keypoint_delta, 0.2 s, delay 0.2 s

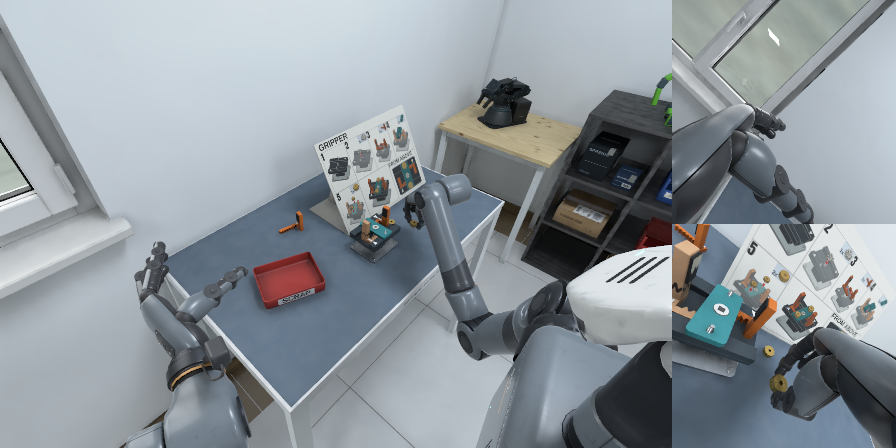R 235 709 833, 5 100 8, -44 -5 90, 8, tips 15 29 123, 25 62 124, 6 45 64, -14 43 57. L -197 379 352, 17 1 98, 97 14 -17, 96, tips 17 13 122, 29 -106 123, 6 -107 125, -18 -107 121. Camera 1582, 0 65 76, 100 0 0

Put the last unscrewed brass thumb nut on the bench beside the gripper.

R500552499497500508504501494t505515496i499486495m500499501r500499501 L500500500
